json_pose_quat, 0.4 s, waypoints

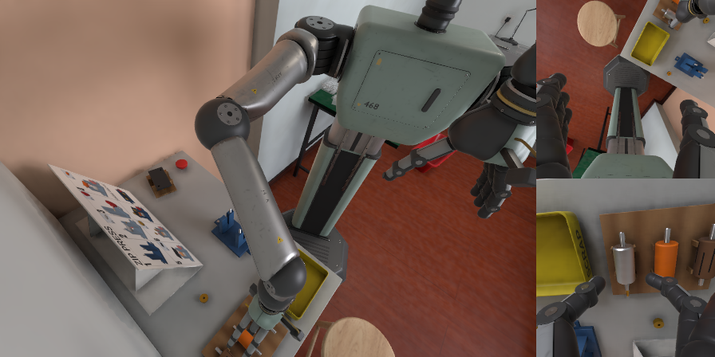R 575 -156 825, -1 1 -100, 92 -40 -1, 46, tips 0 -33 145, 23 102 129, 0 31 147, -23 102 129. L 409 40 1275, 0 0 -100, 0 -100 0, 126, tips 0 76 145, 23 -74 147, 0 -74 147, -23 -74 147. Base. Camera 746 -194 1560, -65 -9 -75, -28 95 13
{"right": {"position": [0.575, -0.156, 0.825], "rotation": [0.005, -0.836, -0.549, 0.000], "gripper": 0.046, "thumb": [0.000, -0.033, 0.145], "index": [0.023, 0.102, 0.129], "middle": [0.000, 0.031, 0.147], "ring": [-0.023, 0.102, 0.129]}, "left": {"position": [0.409, 0.040, 1.275], "rotation": [0.001, -1.000, 0.000, 0.001], "gripper": 0.126, "thumb": [0.000, 0.076, 0.145], "index": [0.023, -0.074, 0.147], "middle": [0.000, -0.074, 0.147], "ring": [-0.023, -0.074, 0.147]}, "base": [0.000, 0.000, 0.000]}

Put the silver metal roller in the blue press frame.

{"right": {"position": [0.574, -0.157, 0.802], "rotation": [0.005, -0.835, -0.550, 0.000], "gripper": 0.042, "thumb": [0.000, -0.030, 0.144], "index": [0.023, 0.101, 0.130], "middle": [0.000, 0.026, 0.146], "ring": [-0.023, 0.101, 0.130]}, "left": {"position": [0.409, 0.040, 1.276]}}
